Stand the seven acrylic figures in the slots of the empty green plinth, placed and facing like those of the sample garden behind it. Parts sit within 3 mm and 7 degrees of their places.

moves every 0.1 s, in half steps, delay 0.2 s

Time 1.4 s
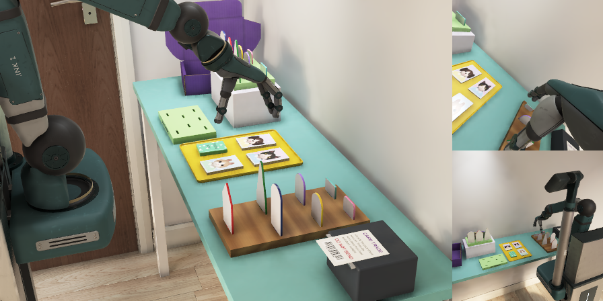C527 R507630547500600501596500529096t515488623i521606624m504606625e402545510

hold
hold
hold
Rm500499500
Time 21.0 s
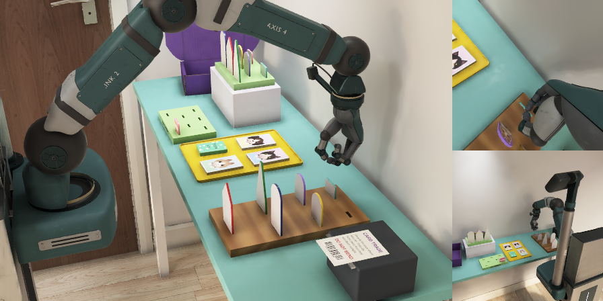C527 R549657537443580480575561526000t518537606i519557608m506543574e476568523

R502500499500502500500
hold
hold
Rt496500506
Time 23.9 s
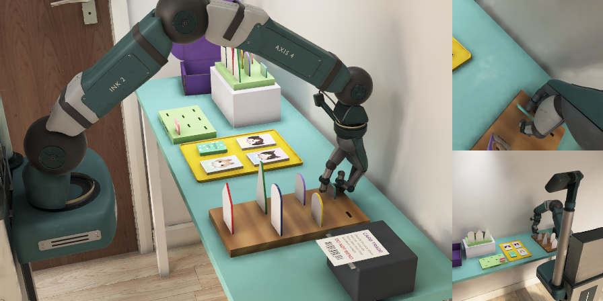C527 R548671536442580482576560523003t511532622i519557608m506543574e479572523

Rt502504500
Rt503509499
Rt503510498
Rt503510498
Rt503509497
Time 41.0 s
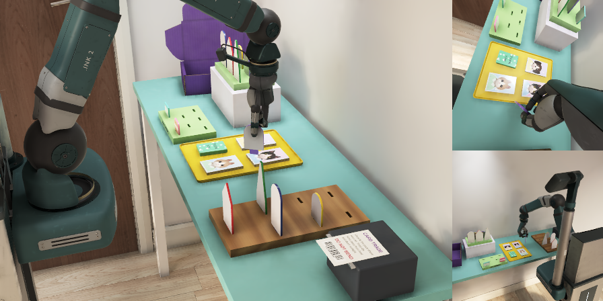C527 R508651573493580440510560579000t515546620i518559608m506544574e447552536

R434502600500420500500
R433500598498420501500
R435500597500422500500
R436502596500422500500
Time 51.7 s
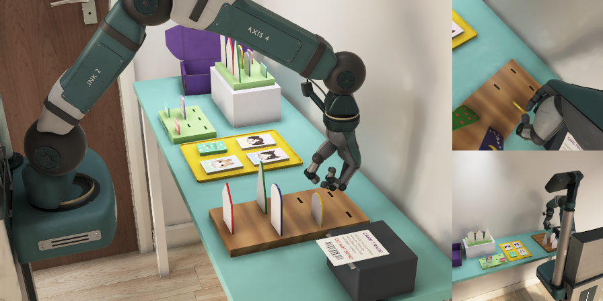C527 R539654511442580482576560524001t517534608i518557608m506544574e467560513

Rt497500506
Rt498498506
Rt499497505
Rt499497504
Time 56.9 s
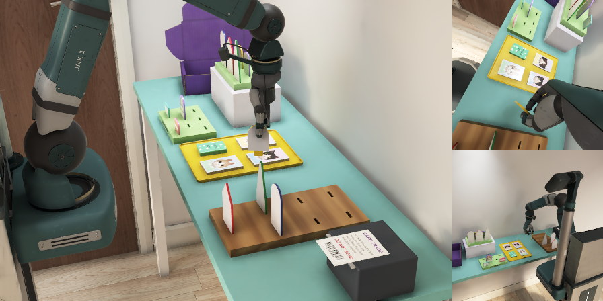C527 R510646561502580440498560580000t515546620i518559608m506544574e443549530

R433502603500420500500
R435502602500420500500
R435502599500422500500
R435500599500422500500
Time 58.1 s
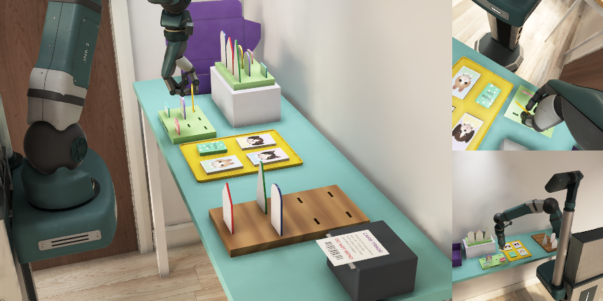C527 R473646626559580510421560486000t515546620i518559608m506544574e432554552

R491500518500486500500
R496500506500494500500
hold
hold
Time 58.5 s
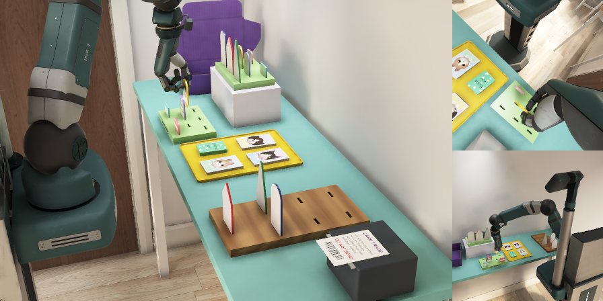C527 R470646631557580519424560475000t515546620i518559608m506544574e431555555

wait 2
R502502499
R502504499500502500500
R503514501
R504526500500502500500
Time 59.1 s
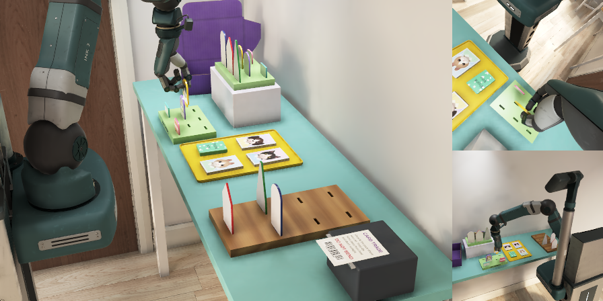C527 R470646631557580519424560475000t515546620i518559608m506544574e431555555

R504538500500502500500
R502546499
R500546500
R498538501
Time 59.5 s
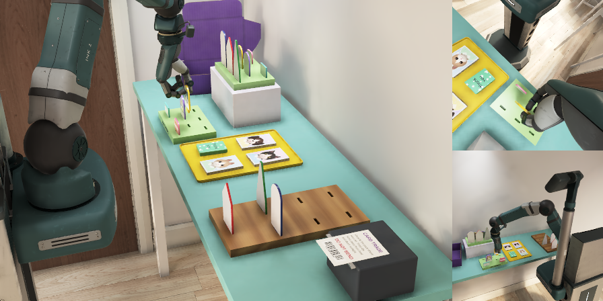C527 R471653631557580518424560476000t515546620i518559608m506544574e433557558

R500526500
R499518498
R499514498
R500512500
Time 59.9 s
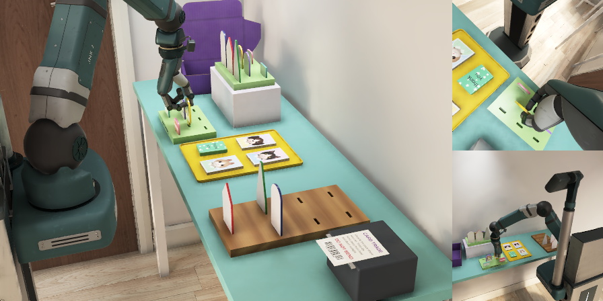C527 R471660631557580518424560476000t515546620i518559608m506544574e434559560

R501512502
R500512500
R500508500
R500504500
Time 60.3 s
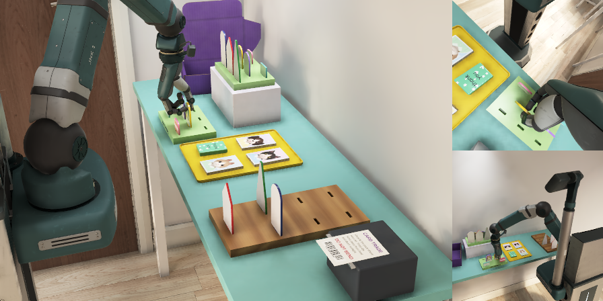C527 R471663632557580518424560476000t515546620i518559608m506544574e434560561

R502504499
hold
hold
hold
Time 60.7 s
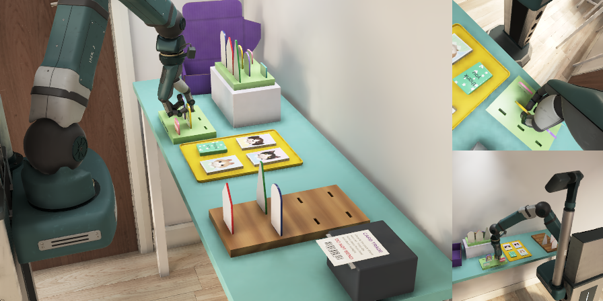C527 R471663632557580518424560476000t516546620i518558607m506544574e434560561

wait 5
R499504498
hold
R499504498
hold
R499502498
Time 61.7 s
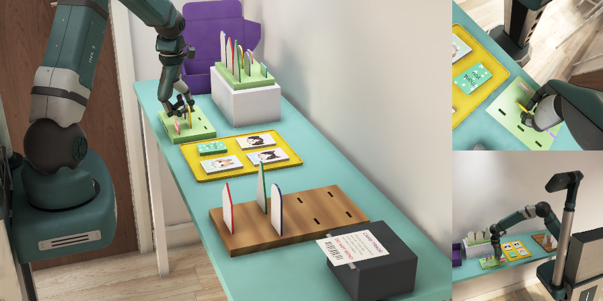C527 R470664631557580518424560476000t516546620i518558607m506544574e434560561

hold
hold
hold
Rt502496500i500499500
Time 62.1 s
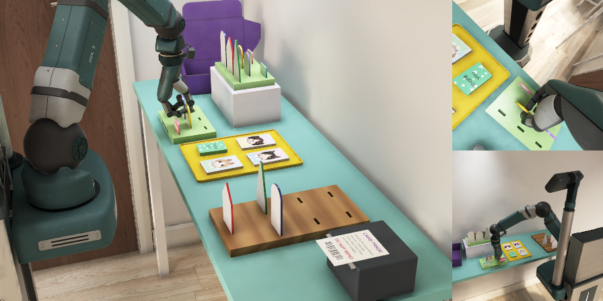C527 R470664631557580518424560476000t516546620i518558608m506544574e434560561

Rt500497500i500499500
Rt500496500i500501500
Rt500496501i500501500
R500500500t499494501
Rt500494502
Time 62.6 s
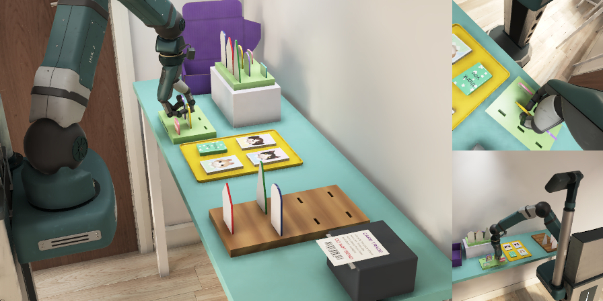C527 R470664631557580518424560476000t516542620i518558608m506544574e434560561

hold
hold
hold
R497500499t501499500
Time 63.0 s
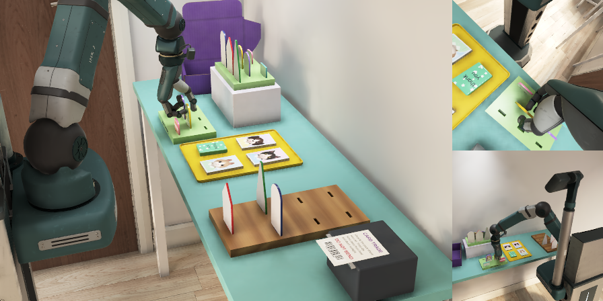C527 R470664631557580518424560476001t516536622i518559608m506544574e434560561

R494498496
R495492498
R497484499
R500464500t501500500
R501440497500502500500
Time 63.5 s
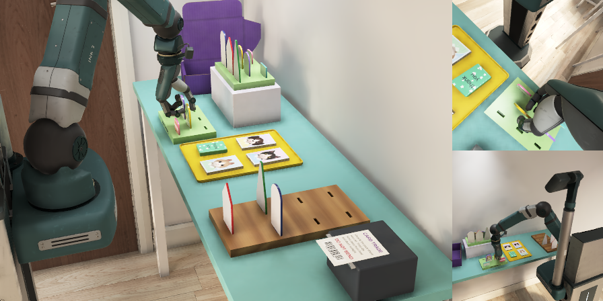C527 R469662631557580518424560476001t517535622i518559608m506544574e433559560

R506424486500512500500
R513416471500522500500
R523418448500540500500
R531426427500556500500
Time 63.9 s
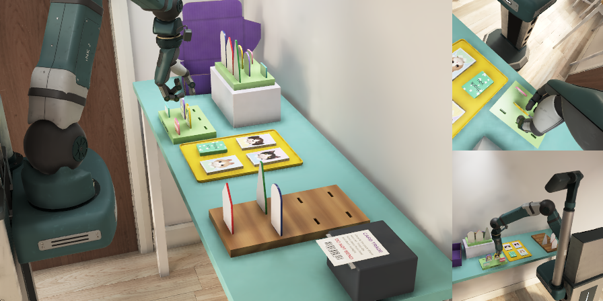C527 R471647628559580513422560483001t518535622i518559608m506544574e431554553

R538448410500568500500
R543470403498576501500
R546486399498578501500
R548496398500578500500
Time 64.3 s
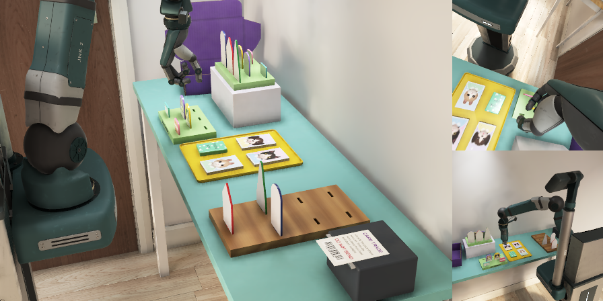C527 R478636608558580485423560521001t518535622i518559608m506544574e430549540

R547500396500580500500
R548500398500580500500
R549500397500578500500
R550498395500578500500
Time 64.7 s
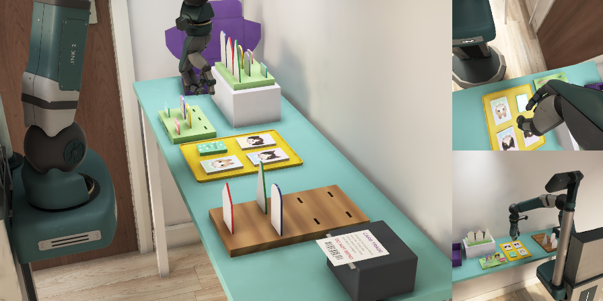C527 R488635585540580455448560560001t518535622i518559608m506544574e430546530

R550498395500578500500
R550500395498578501500
R552500394500578500500
R553500391500578500500
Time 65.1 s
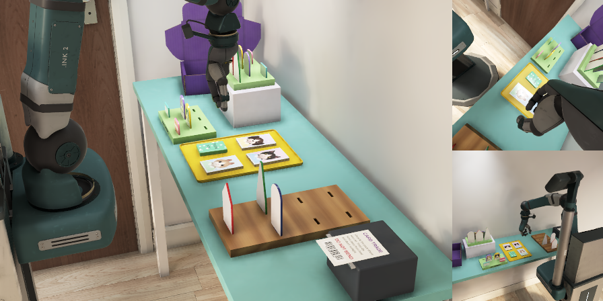C527 R497635561508580440490560579001t518535622i518559608m506544574e430545524

R552500389500576500500
R551500387500576500500
R551500387500578500500
R551500387500578500500
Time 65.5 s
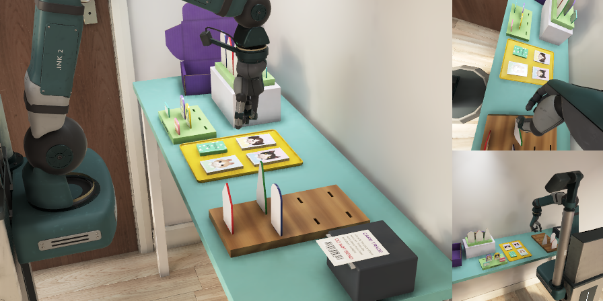C527 R506635538473580446535560572001t518535622i518559608m506544574e433545519

R549508388500576500500
R547514392499572498500
R540526409499560498500
R531534431499544498500
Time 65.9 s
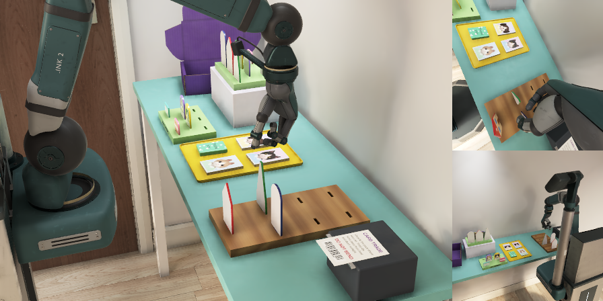C527 R515636515448580469568561541001t518535622i518559608m506544574e441547515

R520530459499526498500
R510520479500512500500
R504508494500504500500
hold
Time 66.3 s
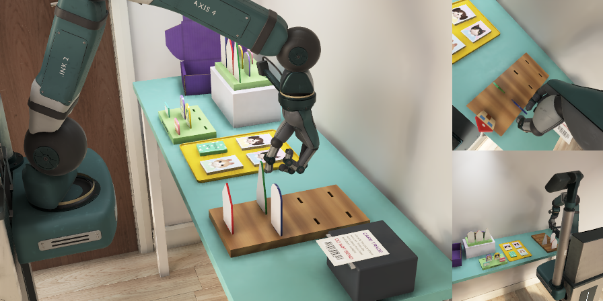C527 R519642505442580482576561524001t518535622i518559608m506544574e447549511

hold
R500510500t500489500i500498500
R500518500t500485494
R500514500t498484485
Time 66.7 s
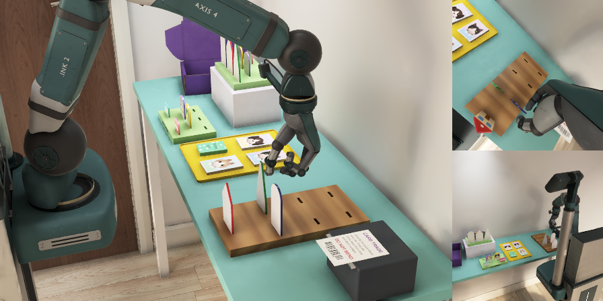C527 R519643505442580482576560524003t518533622i518558608m506544574e447549511

hold
Rt499497490
Rt501509496
Rt501512499
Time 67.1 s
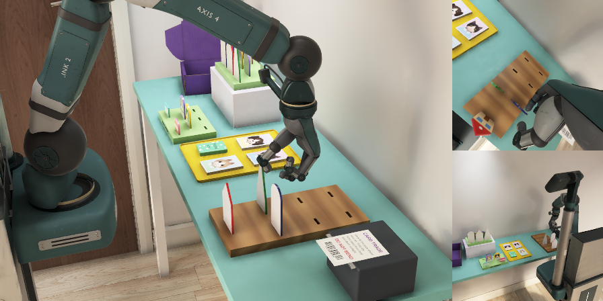C527 R519645505442580482576560524017t516518608i518557608m506544574e448550511

Rt501512500
Rt498507502
Rt498511503
Rt497508504
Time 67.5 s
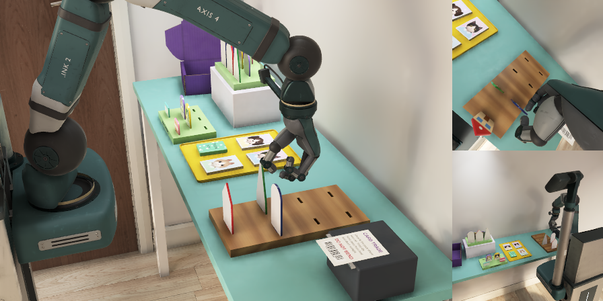C527 R519645505442580482576560524004t517532607i518557608m506544574e448550511

Rt497505505
Rt497500506
Rt498498506
Rt499497505
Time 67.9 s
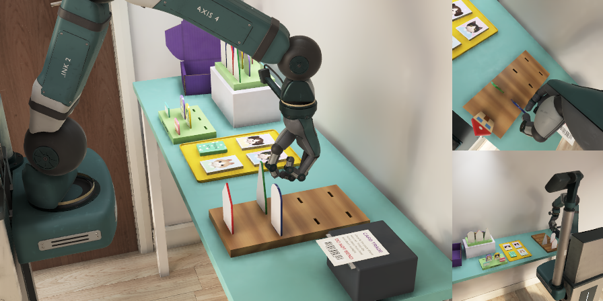C527 R519645505442580482576560524000t513537616i518557608m506544574e448550511

Rt499497504
Rt499497503
Rt499498503
Rt499498502
Rt499498502
hold
Rt501500500
R500504500t501500500
R500508500
R501516502
R499524503
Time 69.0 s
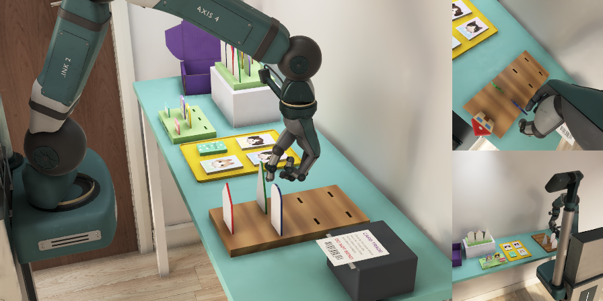C527 R519645505442580482576560524003t511532622i518557608m506544574e448550511

R500530500
R500532500
R497526499
R495516498
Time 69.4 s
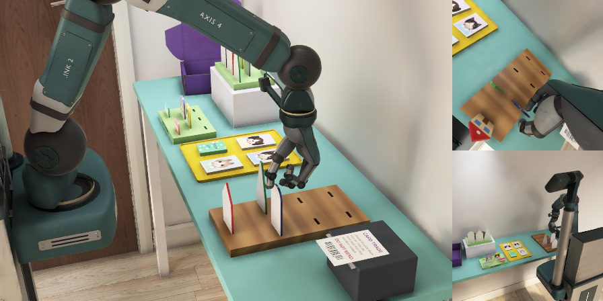C527 R519651505442580482576561524003t511532622i518557608m506544574e451551511

R495506498
R495502498
Rt500499500
hold
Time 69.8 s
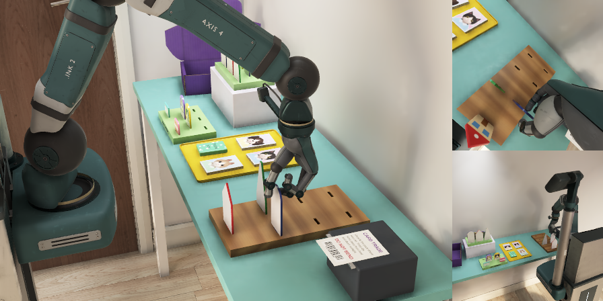C527 R518654505442580482576560524003t511532622i518557608m506544574e451551511

hold
Rt500497501
Rt502506500
Rt503510498
Rt503510498
Rt503510498
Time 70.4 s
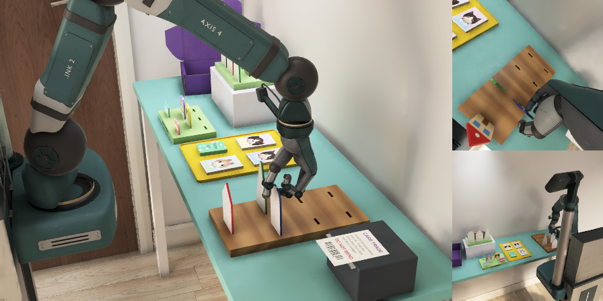C527 R518654504442580482576560524002t512533622i518557608m506544574e450551511

Rt503509497
Rt503509497
Rt503509497
Rt502509497
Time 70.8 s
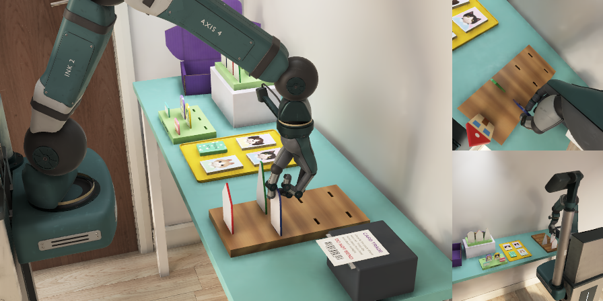C527 R518654504442580482576560524000t515544620i518557608m506544574e450551511

hold
hold
R500496500t502507497
R500486500
R500464500
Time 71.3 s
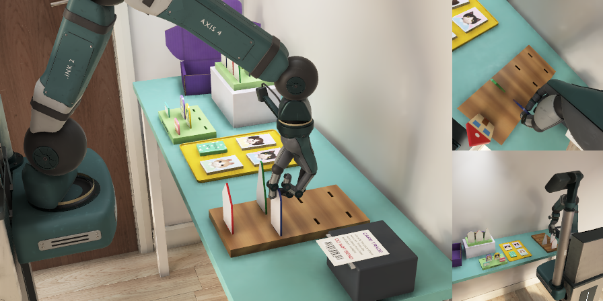C527 R518653504442580482576560524000t516546620i518559608m506544574e450551511

R500440500
R500422500
R497412504500498500500
R495406518500488500500
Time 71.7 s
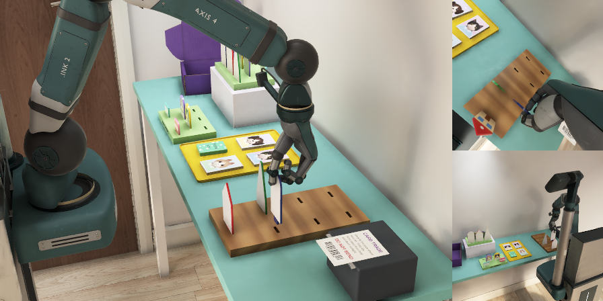C527 R518642504443580482576560524000t516546620i518559608m506544574e445549511

R489406537500476500500
R481416565500456500500
R471428590501438502500
R462450608499424503500
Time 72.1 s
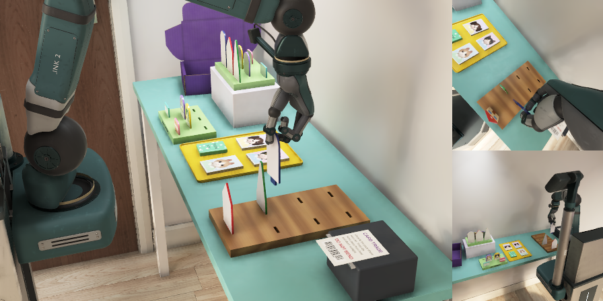C527 R516623512448580472571560538000t516546620i518559608m506544574e437546514

R460472616501418502500
R457490620500414500500
R457500620500414500500
R457502620500414500500
